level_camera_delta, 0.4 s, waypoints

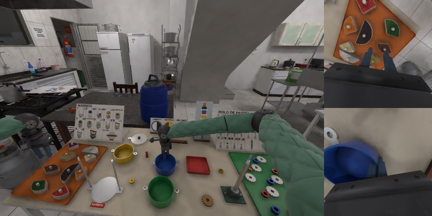R 20 682 600, 0 100 0, -7 0 100, 5. L -625 526 469, 0 100 -1, -98 0 -22, 32. Base. Camera 709, 0 46 89, 100 0 0

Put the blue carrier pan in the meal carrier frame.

R481359491500501500495 L500500500 B500500500
